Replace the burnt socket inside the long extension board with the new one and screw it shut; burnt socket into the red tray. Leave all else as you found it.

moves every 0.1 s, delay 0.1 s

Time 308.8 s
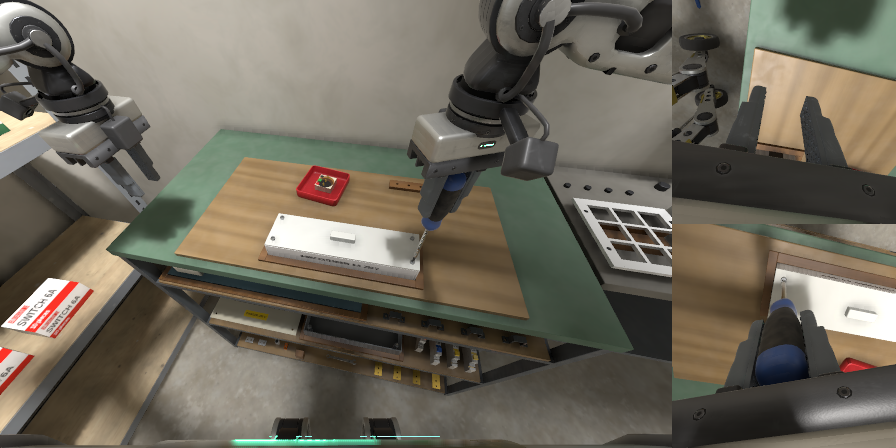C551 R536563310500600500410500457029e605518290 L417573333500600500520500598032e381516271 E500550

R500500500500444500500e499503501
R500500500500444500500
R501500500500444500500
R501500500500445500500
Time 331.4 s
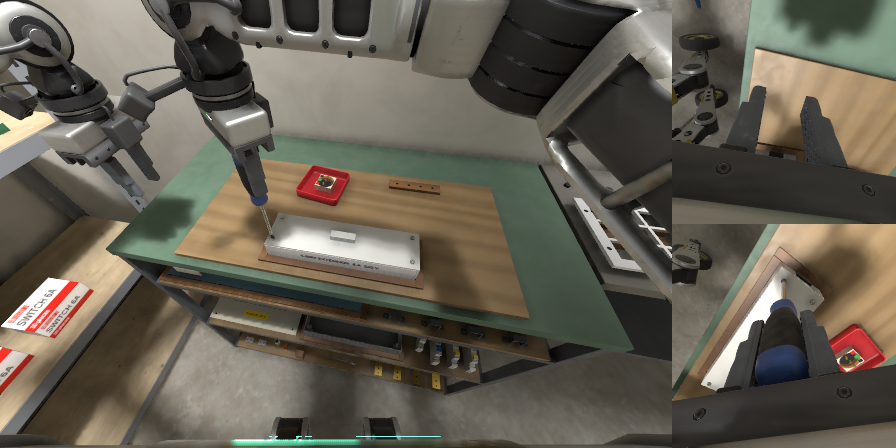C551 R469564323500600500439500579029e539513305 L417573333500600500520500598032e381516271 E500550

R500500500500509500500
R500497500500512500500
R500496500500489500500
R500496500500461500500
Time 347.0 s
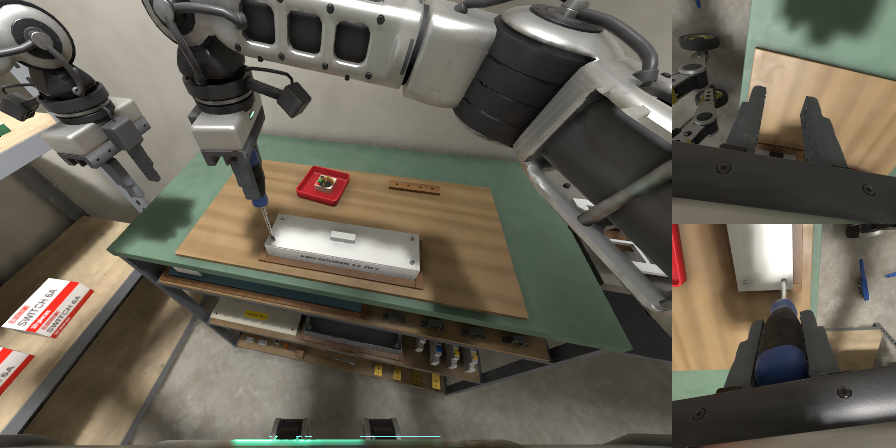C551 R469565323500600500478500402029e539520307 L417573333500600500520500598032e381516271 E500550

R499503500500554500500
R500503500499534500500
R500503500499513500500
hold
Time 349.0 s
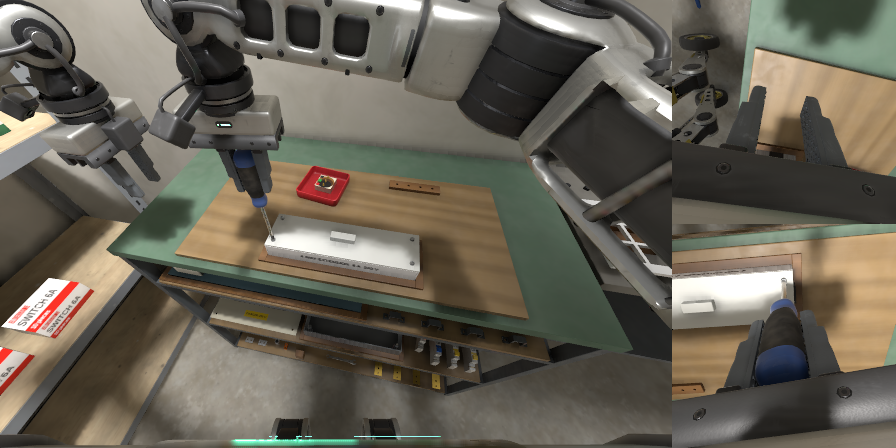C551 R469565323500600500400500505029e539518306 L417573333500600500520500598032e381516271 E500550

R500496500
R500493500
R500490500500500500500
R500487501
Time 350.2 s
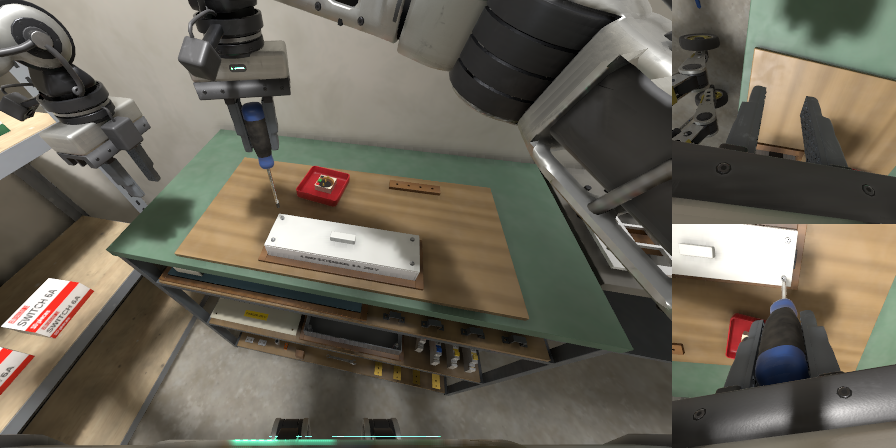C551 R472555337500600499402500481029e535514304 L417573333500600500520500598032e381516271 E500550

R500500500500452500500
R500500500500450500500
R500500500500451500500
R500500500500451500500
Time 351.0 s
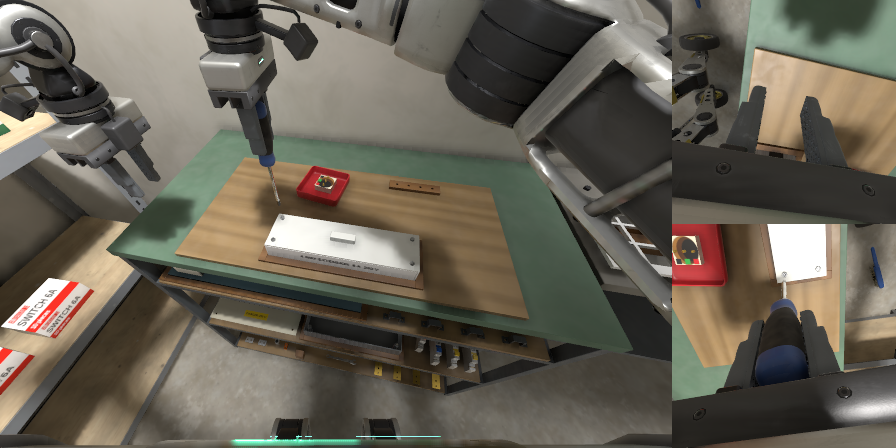C551 R472555337500600500506500400029e535514305 L417573333500600500520500598032e381516271 E500550

R500500500499451500500
R500500500499454500500
R500500500500471500500
hold
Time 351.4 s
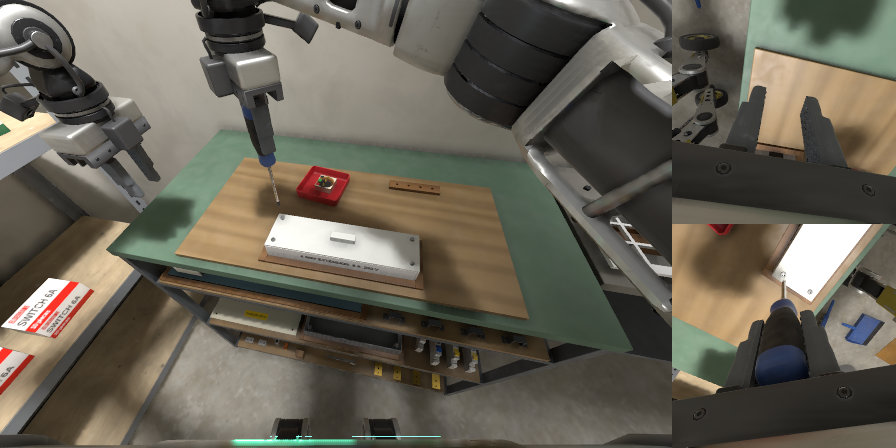C551 R472555337500600500567500426029e535515304 L417573333500600500520500598032e381516271 E500550

R500500500500498500500
hold
hold
R500509500
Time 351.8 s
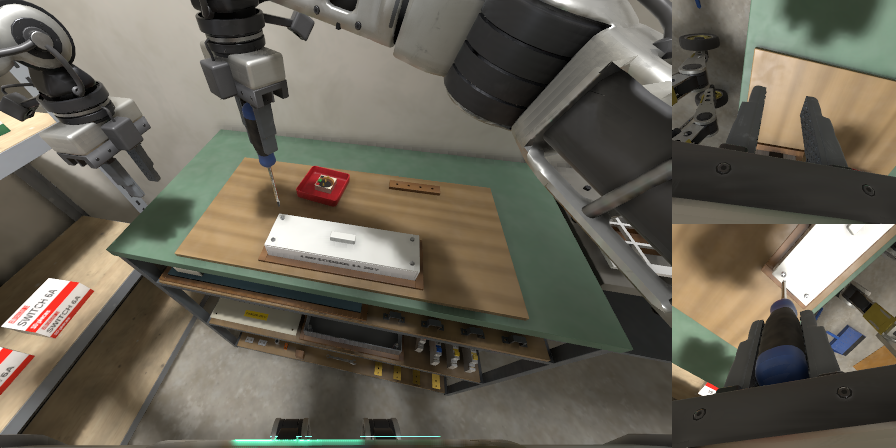C551 R472555337500600500570500429029e535515304 L417573333500600500520500598032e381516271 E500550

R500518500
R501519500
R501514500500502500500
R500510500500509500500
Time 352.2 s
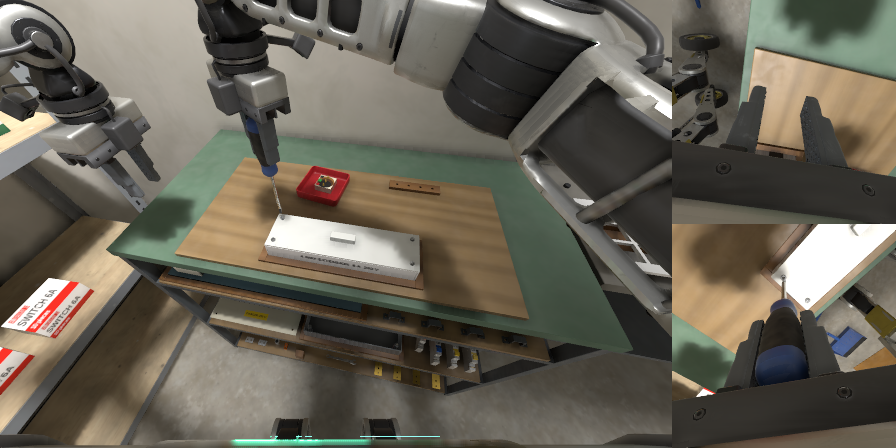C551 R472562337500600500570500429029e536518305 L417573333500600500520500598032e381516271 E500550

R500508500500518500500
R500505500500534500500
R500504500500548500500
R499504500500554500500e500504500
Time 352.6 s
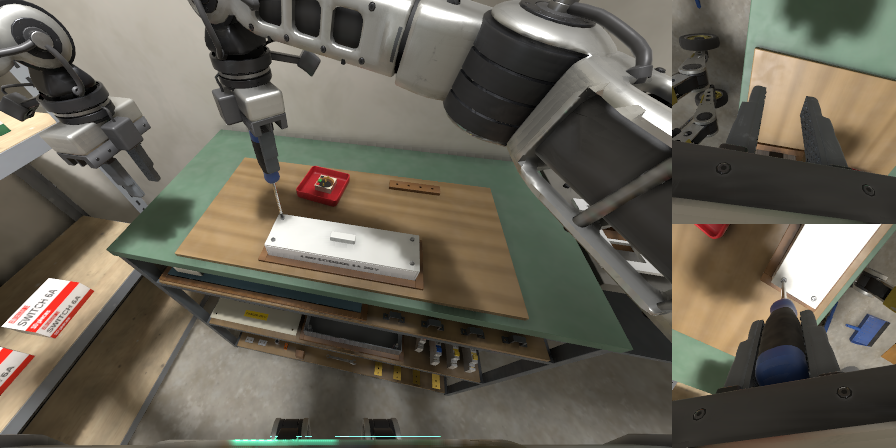C551 R472564337500600500539500408029e537519306 L417573333500600500520500598032e381516271 E500550

R499503500500555500500e500505500
R499503500500556500500
R499503500500556500500
R499503500500556500500
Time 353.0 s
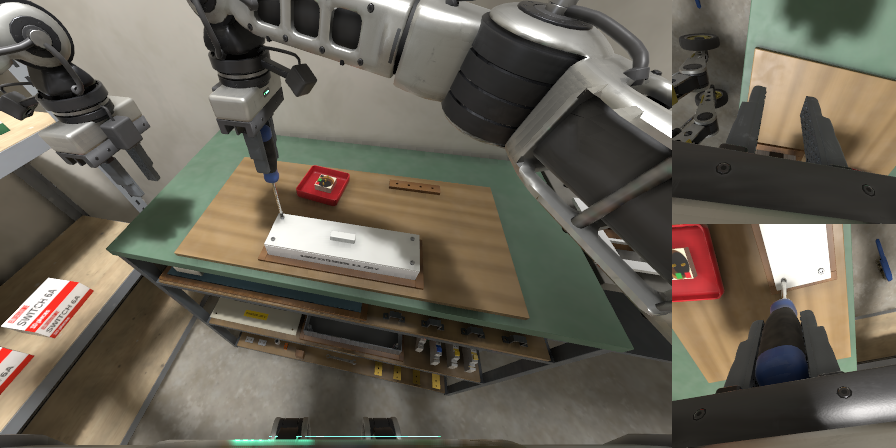C551 R472564337500600500459500409029e536520306 L417573333500600500520500598032e381516271 E500550

R499503501500556500500
R499503501500556500500
R500503501500556500500
R500503501500556500500
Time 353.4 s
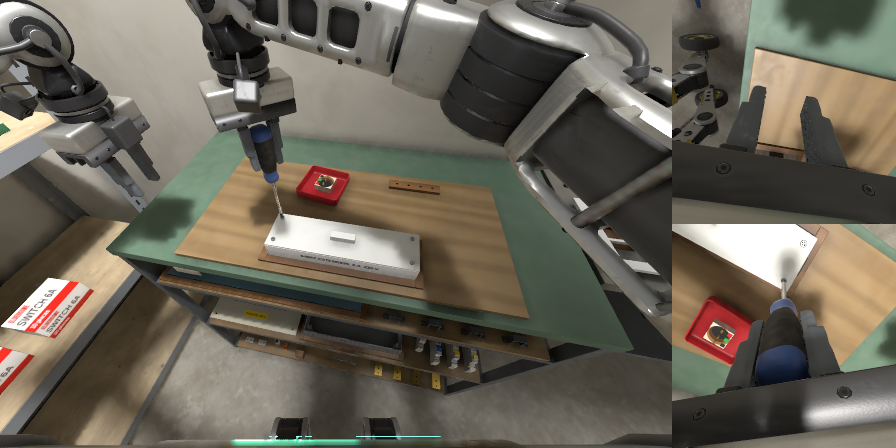C551 R472564337501600500405501469029e536519306 L417573333500600500520500598032e381516271 E500550

R500502501500556500500
R500503501500556500500
R500503500501556500500
R500502500501556500500
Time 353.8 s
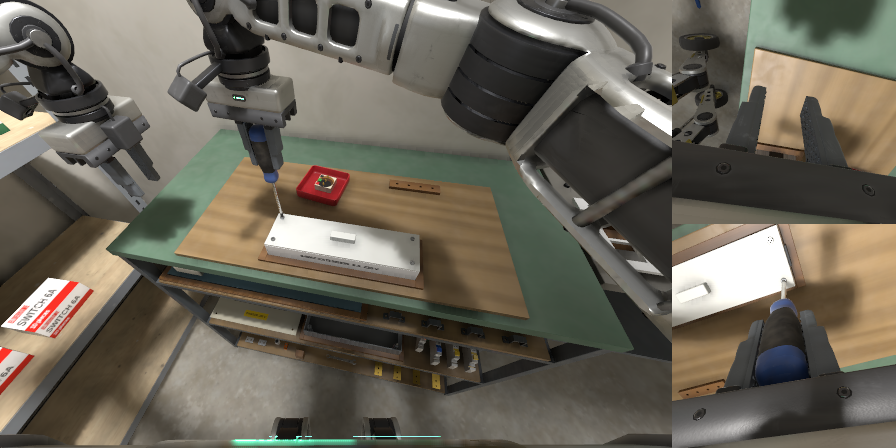C551 R472564337500600500413500549029e536519306 L417573333500600500520500598032e381516271 E500550

R500502501500552500500
R500502501500533500500
R500502501500512500500
hold
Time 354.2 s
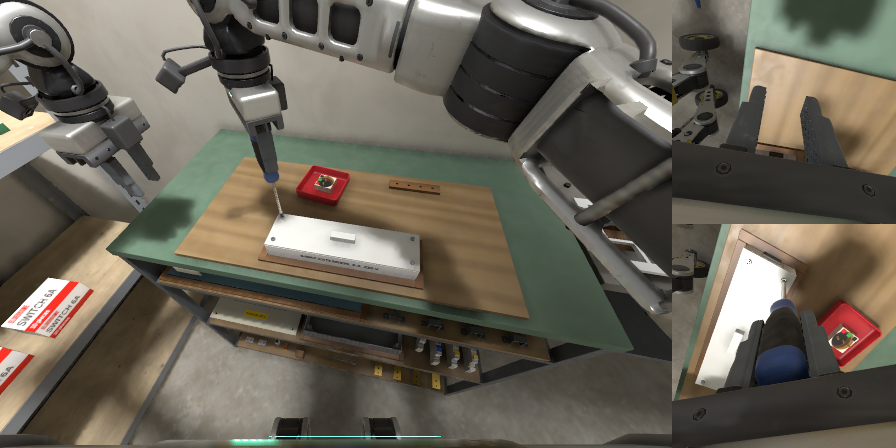C551 R472564337500600500456500590029e536518306 L417573333500600500520500598032e381516271 E500550

hold
R500499500500508500500
R500496500500511500500
R500496500500488500500
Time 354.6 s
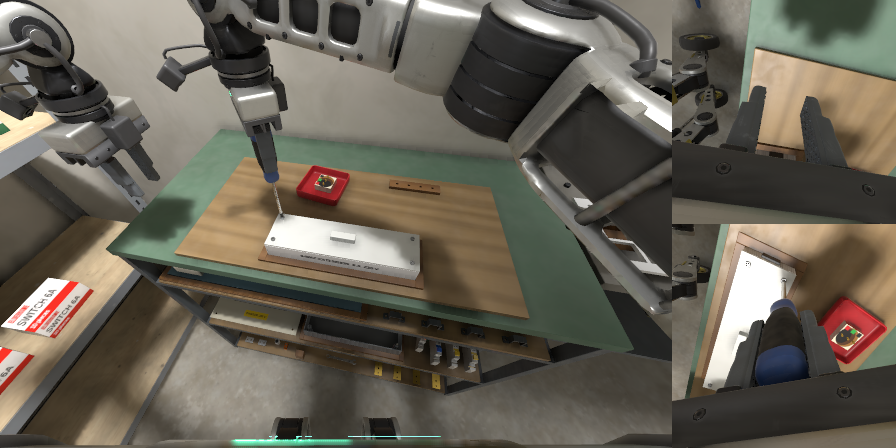C551 R472564337500600500463500593029e536518305 L417573333500600500520500598032e381516271 E500550

R500497500500460500500
R500498500500447500500
R500499500500445500500
R500500499500444500500
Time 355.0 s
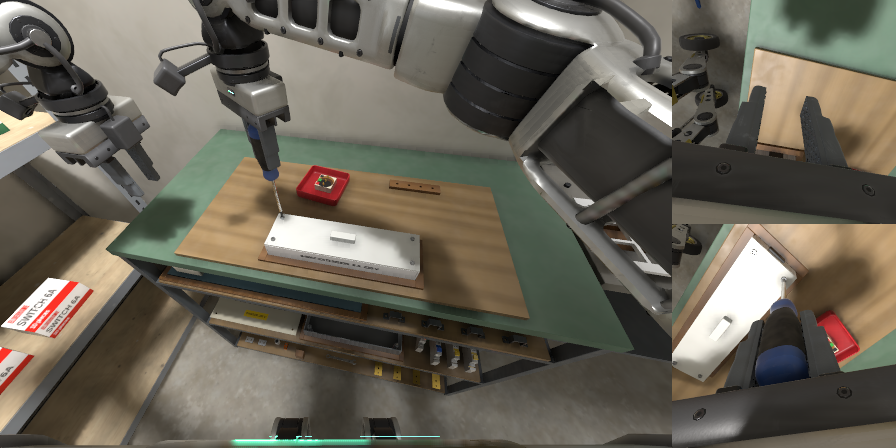C551 R472562337500600500419500559029e536518305 L417573333500600500520500598032e381516271 E500550

R500500499500444500500
R500500500500444501500
R500500500500444501500
R500500500500444500500
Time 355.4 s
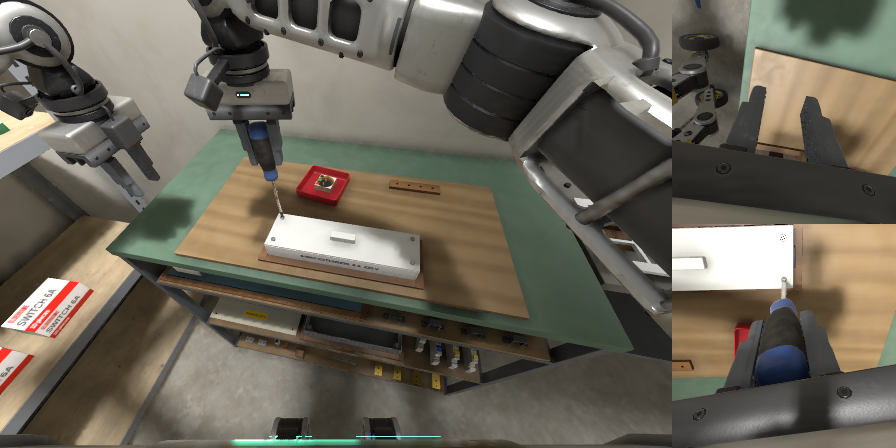C551 R472563337500600500402500479029e537518306 L417573333500600500520500598032e381516271 E500550

R500499500500444500500
R500499499500445500500
R501500500500445500500
R501500500500444500500
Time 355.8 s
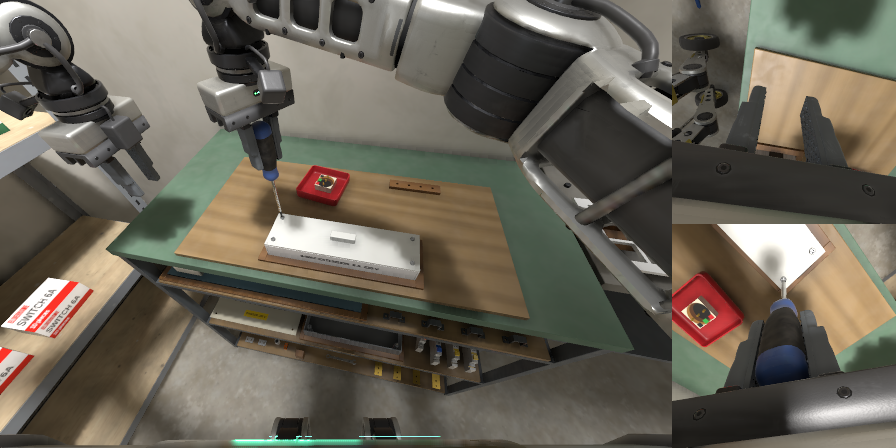C551 R472562337500600500449500414029e537518306 L417573333500600500520500598032e381516271 E500550

R500500500500444500500
R500500500500444500500
R500500500500444500500
R500500500500444500500
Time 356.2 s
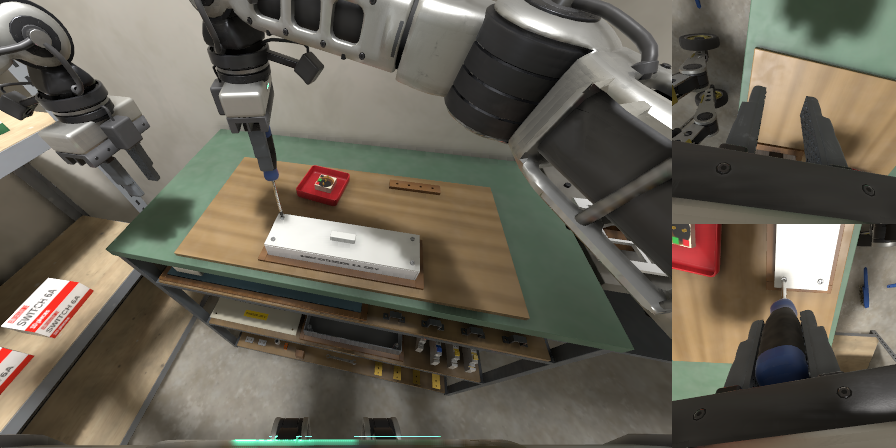C551 R472563337500600500529500404029e537519306 L417573333500600500520500598032e381516271 E500550

R500500500500444500500
R500500500500444500500
R501500500500444499500
R501500500500444499500
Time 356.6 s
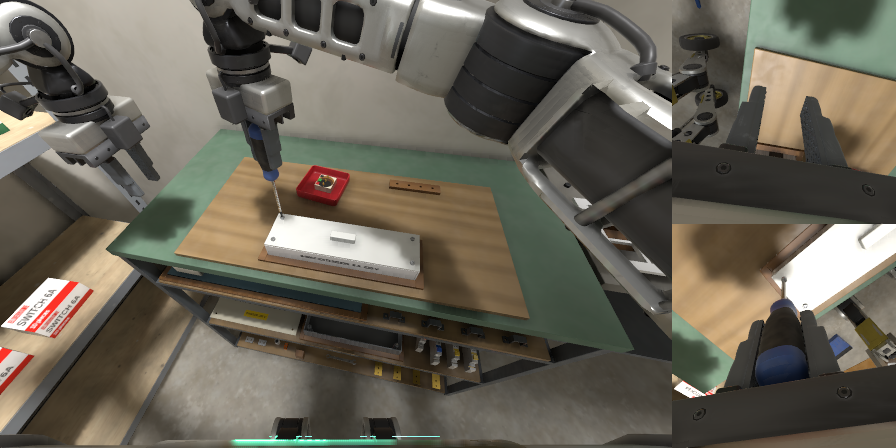C551 R472563337500600500590500457029e537519306 L417573333500600500520500598032e381516271 E500550

R500499500500444500500
R499499500500445500500
R500500501500447500500
R500503500500459500500
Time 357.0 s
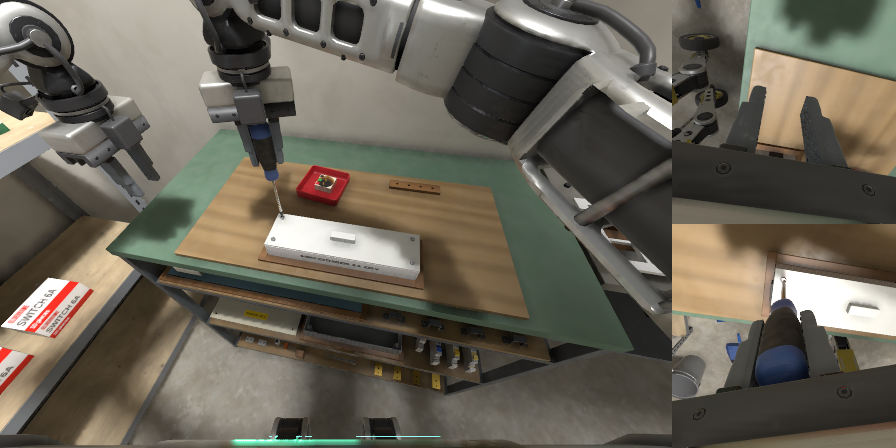C551 R472562337500600500593500537029e536519306 L417573333500600500520500598032e381516271 E500550

R500506500500478500500
R500505500500510500500
R500504500500539500500
R500504500500554500500
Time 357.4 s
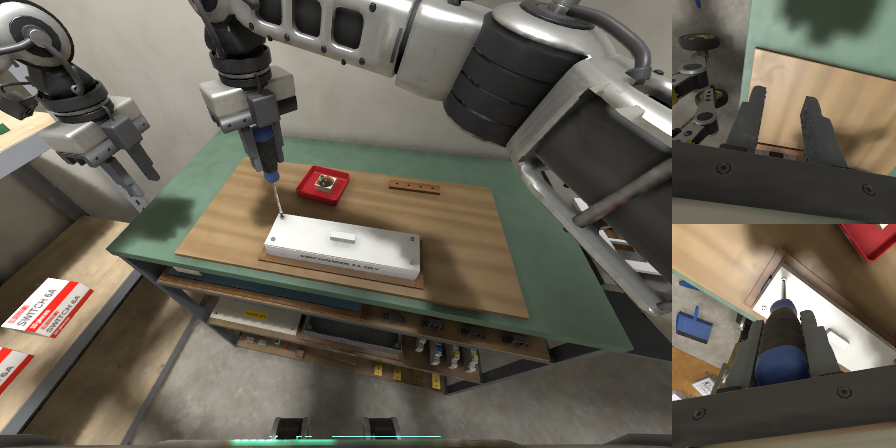C551 R472564337500600500588500548029e537520306 L417573333500600500520500598032e381516271 E500550

R500503500500557500500
R500503500500557500500e498504501
R500503500500557500500
R500503500500557500500
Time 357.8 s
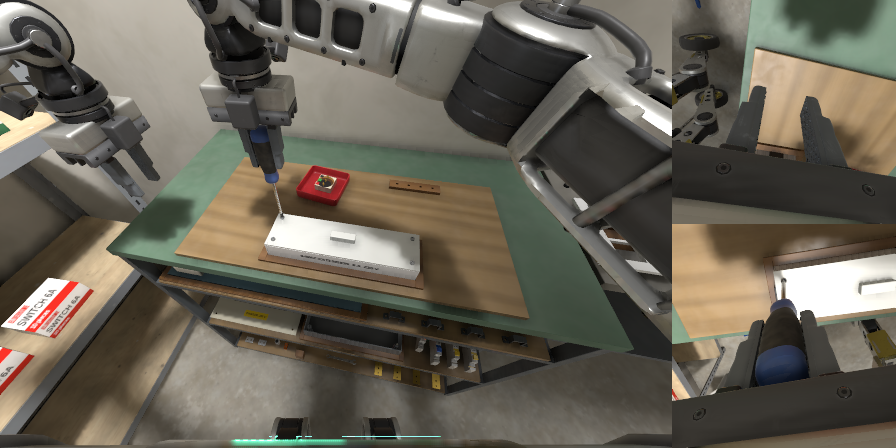C551 R472564337500600501595500468029e537520306 L417573333500600500520500598032e381516271 E500550

R500503500500557500500
R500503500499557500500
R500503500499557500500
R500503500500557500500
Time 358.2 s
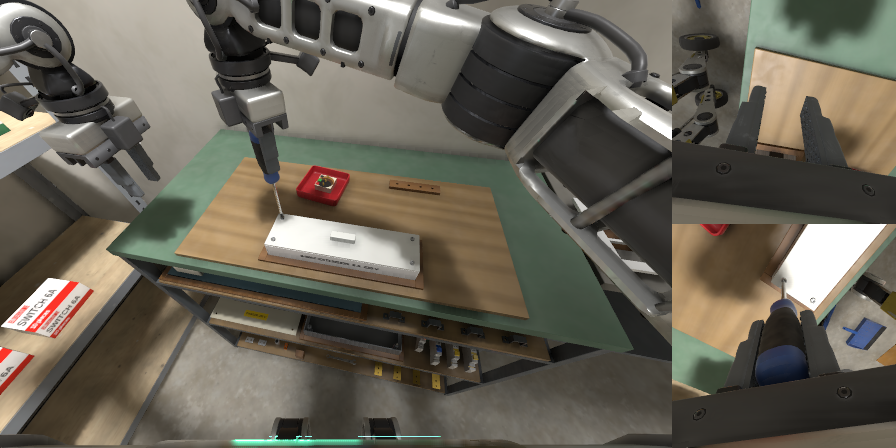C551 R472564337500600500540500408029e537520306 L417573333500600500520500598032e381516271 E500550

R500503500500557500500
R500503500500556500500
R500503500500557500500
R500503500500557500500
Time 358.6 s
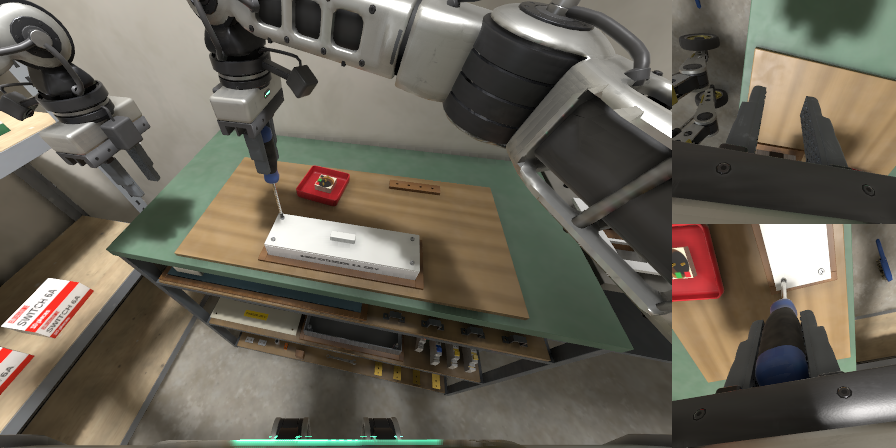C551 R472564337500600500460500408029e537520306 L417573333500600500520500598032e381516271 E500550

R500503501499557500500
R499503501499557500500
R499503500500557500500
R499503500500557500500
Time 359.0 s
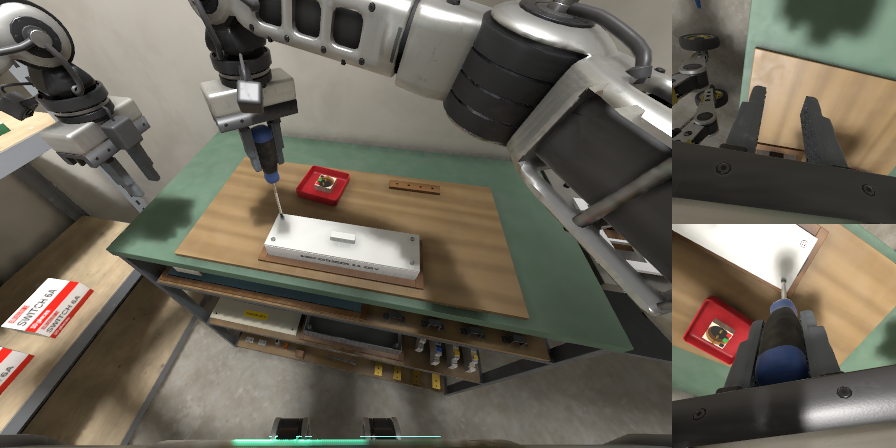C551 R472564337500600500405500468029e536519306 L417573333500600500520500598032e381516271 E500550

R500503501500557500500
R500503501500557500500e498504501
R500503500500557500500
R500503500500557500500
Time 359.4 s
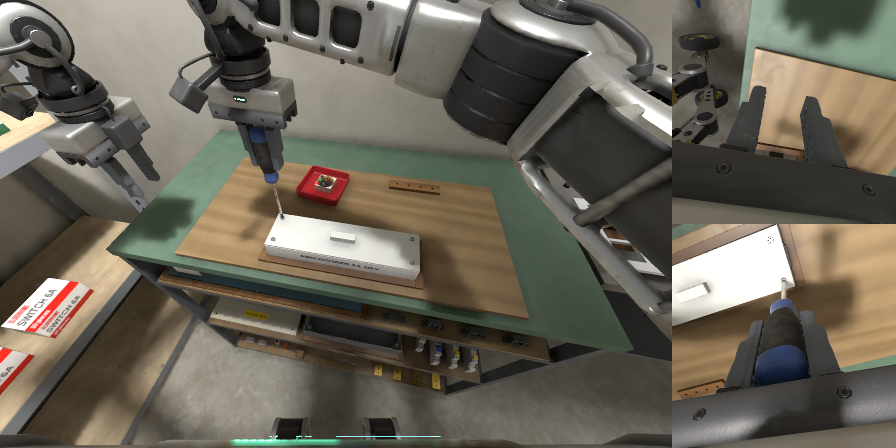C551 R472564337500600500413500549029e536520306 L417573333500600500520500598032e381516271 E500550

R500503501500553500500
R500503501500534500500
hold
hold
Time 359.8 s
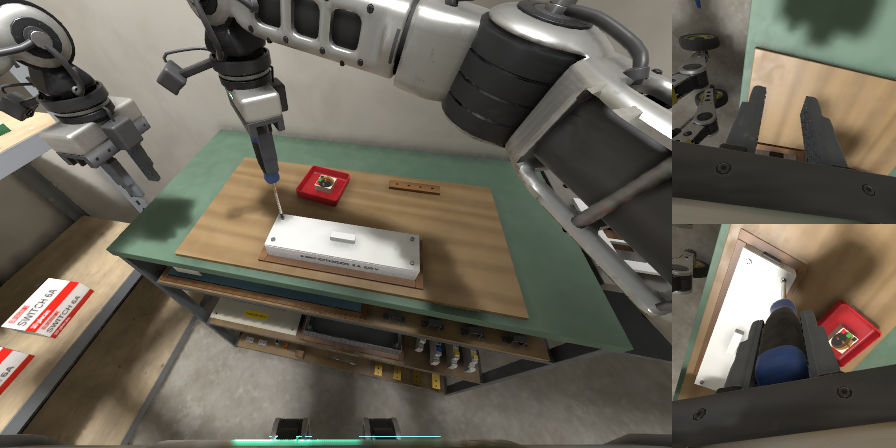C551 R472564337500600500456500590029e536520306 L417573333500600500520500598032e381516271 E500550

hold
R500499500500509500500
R500496500500512500500
R500496500500489500500
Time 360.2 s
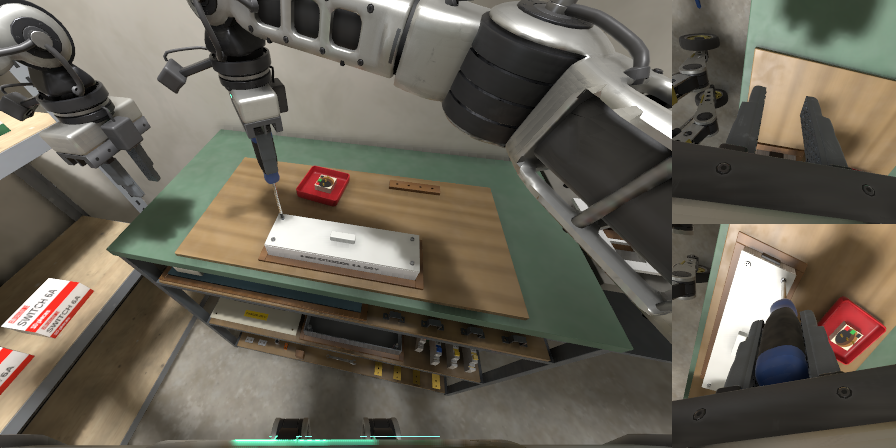C551 R472564337500600500463500593029e536519306 L417573333500600500520500598032e381516271 E500550

R500497500500461500500
R500499500500447500500
R500499500500444500500
R500500500500444500500
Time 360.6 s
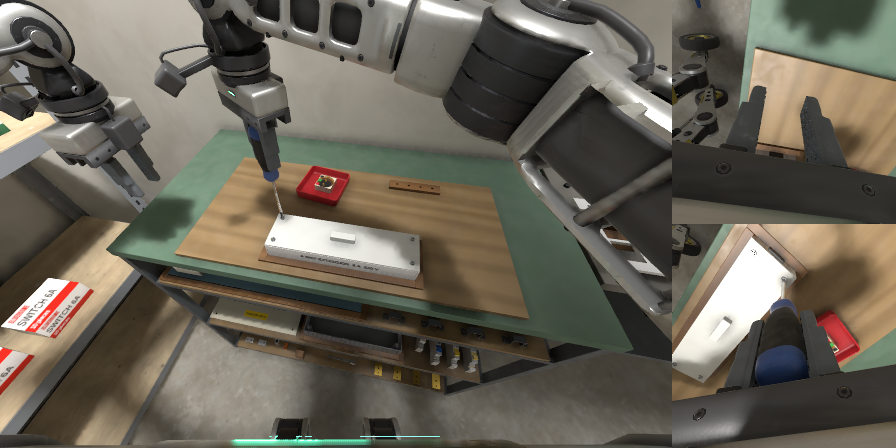C551 R472563337500600500419500558029e536519306 L417573333500600500520500598032e381516271 E500550

R500500500500444500500
R500500499500444500500
R500500499500444500500
R500500500500444500500
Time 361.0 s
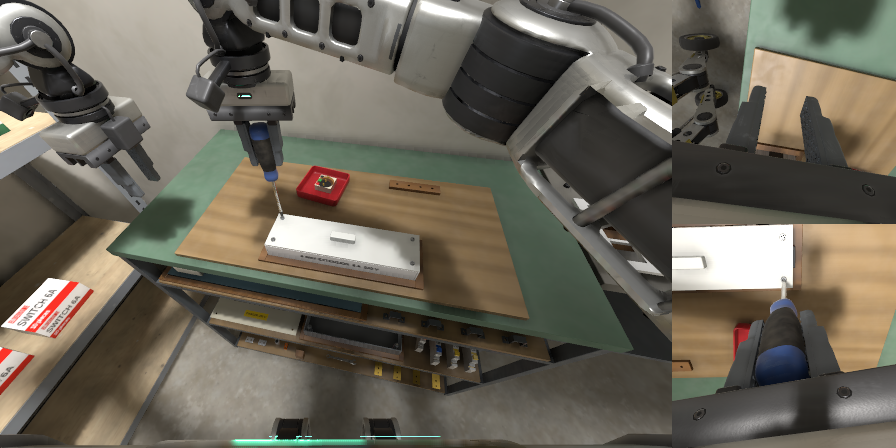C551 R472563337500600500402500479029e536519306 L417573333500600500520500598032e381516271 E500550

R500500500500445500500
R500500500500445500500
R500499500500444500500
R500499500500444500500
